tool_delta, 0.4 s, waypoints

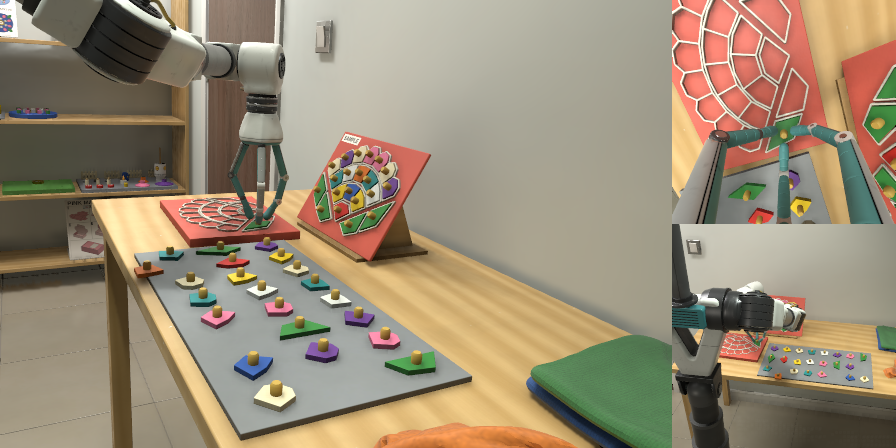R -135 301 1126, 0 100 0, 94 0 -35, 22, tips 0 -17 199, 15 9 200, -15 9 200. Base. Camera 1125, 2 26 96, 100 -6 0

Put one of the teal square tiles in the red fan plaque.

R455544462499500500500t500500500i500500500m500500500 B500500500
